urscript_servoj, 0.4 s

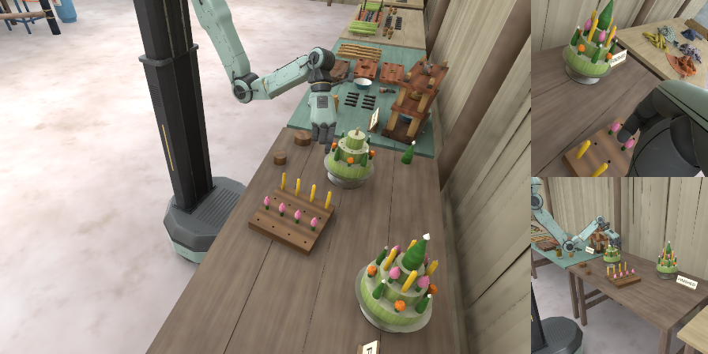R joints 6 23 104 -30 -101 52, 659 -146 261, 12 5 -99, 38 -93 0, 35, tips 19 19 149, 20 92 150, 8 53 90, -13 49 79. Torso joints 713. Base. Camera 864 -994 847, -34 67 -66, 88 47 2
servoj([0.1028, 0.4076, 1.8142, -0.5163, -1.7569, 0.9036])
rq_move(179)
set_thumb([0.019, 0.019, 0.149])
set_index([0.020, 0.092, 0.150])
set_middle([0.008, 0.053, 0.090])
set_ring([-0.013, 0.049, 0.079])
set_torso([0.713])
set_base([0.000, 0.000, 0.0000])

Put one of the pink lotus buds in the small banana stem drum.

servoj([0.2665, 0.4241, 1.6833, -0.5654, -1.7213, 0.7748])
rq_move(208)
set_thumb([0.019, 0.028, 0.149])
set_index([0.020, 0.082, 0.150])
set_ring([-0.013, 0.049, 0.080])
set_base([0.000, 0.000, 0.0001])
